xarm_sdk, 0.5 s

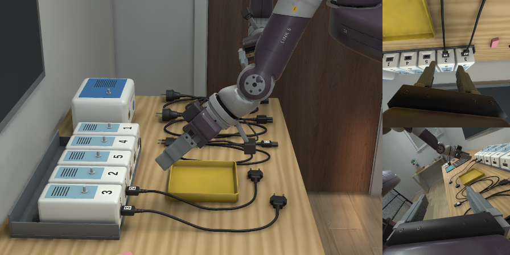R 256 -274 178, 44 89 -14, 82 -46 -33, 94. L 635 32 115, 66 -30 -69, 56 81 19, 51. Camera 999 989 622, -36 -84 -40, -92 39 1
right.set_servo_cartesian([256.0, -273.9, 177.8, -112.8, -69.2, -5.1])
right.set_gripper_position(850)
left.set_servo_cartesian([634.8, 32.3, 115.4, 164.9, 44.2, 134.5])
left.set_gripper_position(461)

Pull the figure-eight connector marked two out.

right.set_servo_cartesian([255.9, -273.8, 177.9, -112.9, -69.2, -5.1])
left.set_servo_cartesian([645.9, 26.1, 97.2, 179.8, 45.4, 155.2])
